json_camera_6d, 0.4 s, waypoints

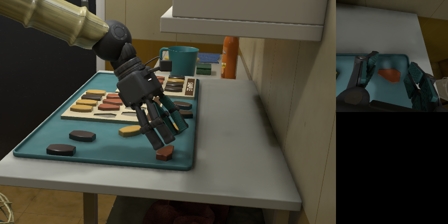R 3 44 908, 53 85 4, -38 28 -88, 69. Camera 390, 5 -95 -32
{"arm": {"position": [0.003, 0.044, 0.908], "rotation": [0.758, -0.454, -0.468, -0.378, 0.280, -0.883], "gripper": 0.069}}

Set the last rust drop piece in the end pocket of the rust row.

{"arm": {"position": [0.002, 0.060, 0.911], "rotation": [0.754, -0.450, -0.478, -0.385, 0.286, -0.877], "gripper": 0.049}}
